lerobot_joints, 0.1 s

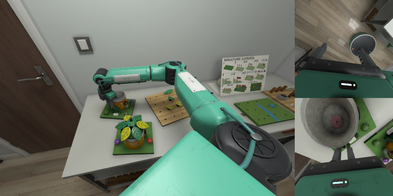R joints 85 34 -91 87 -94 86 -53, 649 -165 91, 0 1 -100, -95 -30 0, 19. L joints 31 115 -18 121 116 -91 21, 359 503 313, 0 0 -100, 0 -100 0, 110. Torso joints 598. Base. Head -38 42. Camera 120 -50 596, 58 -46 -67, -61 -79 0
{"right_j1.pos": 84.8, "right_j2.pos": 33.5, "right_j3.pos": -90.7, "right_j4.pos": 87.4, "right_j5.pos": -94.0, "right_j6.pos": 85.9, "right_j7.pos": -53.2, "right_grip.pos": 17, "left_j1.pos": 31.1, "left_j2.pos": 114.5, "left_j3.pos": -18.5, "left_j4.pos": 120.9, "left_j5.pos": 115.5, "left_j6.pos": -91.4, "left_j7.pos": 20.8, "left_grip.pos": 100, "t1.pos": 598.1, "forward.pos": 0.0, "left.pos": 0.0, "turn_left.pos": 0.0, "pan.pos": -37.9, "tilt.pos": 42.1}

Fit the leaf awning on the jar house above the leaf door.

{"right_j1.pos": 88.0, "right_j2.pos": 34.9, "right_j3.pos": -88.8, "right_j4.pos": 88.4, "right_j5.pos": -91.3, "right_j6.pos": 89.7, "right_j7.pos": -51.3, "right_grip.pos": 53, "left_j1.pos": 31.1, "left_j2.pos": 114.5, "left_j3.pos": -18.5, "left_j4.pos": 121.0, "left_j5.pos": 115.5, "left_j6.pos": -91.4, "left_j7.pos": 20.8, "left_grip.pos": 100, "t1.pos": 598.1, "forward.pos": 0.0, "left.pos": 0.0, "turn_left.pos": 0.0, "pan.pos": -37.9, "tilt.pos": 42.1}
